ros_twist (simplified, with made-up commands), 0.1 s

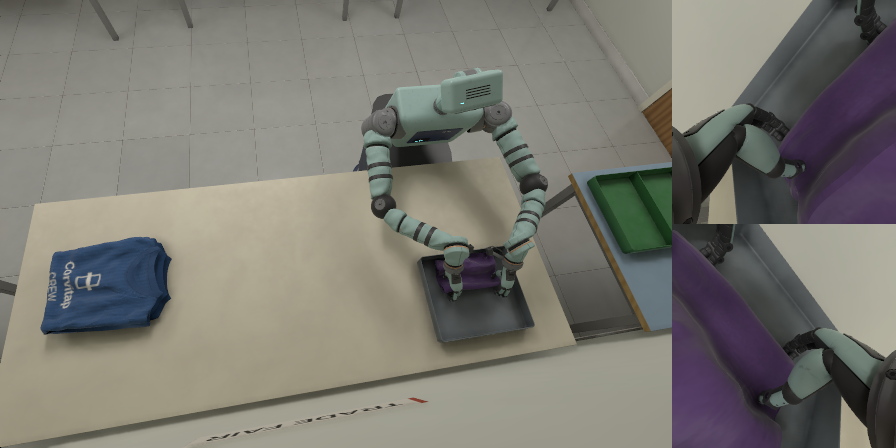R 724 -56 18, -4 -1 -100, 100 7 -4, 59, tips 13 4 104, 18 75 105, 3 76 105. L 739 121 18, -5 0 -100, -100 7 5, 40, tips 13 -13 104, 18 -66 105, 4 -67 105. Base. Camera 923 -579 1202, -39 12 -92, 15 99 6

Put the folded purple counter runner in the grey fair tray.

right_twist: {linear: {x: -0.012, y: -0.003, z: -0.001}, angular: {x: 0.00, y: 0.00, z: 0.00}}
right_gripper: {position: 0.050}
right_thumb: {thumb_x: 0.000, thumb_y: -0.062, thumb_z: 0.000}
right_index: {index_x: 0.000, index_y: 0.028, index_z: 0.000}
right_middle: {middle_x: 0.000, middle_y: 0.000, middle_z: 0.000}
left_twist: {linear: {x: -0.015, y: -0.005, z: -0.008}, angular: {x: 0.00, y: 0.00, z: 0.00}}
left_gripper: {position: 0.035}
left_thumb: {thumb_x: -0.010, thumb_y: 0.094, thumb_z: 0.010}
left_index: {index_x: 0.000, index_y: -0.046, index_z: 0.010}
left_middle: {middle_x: 0.000, middle_y: -0.033, middle_z: 0.010}
cmd_vel: {linear: {x: 0.000, y: 0.000}, angular: {z: 0.00}}
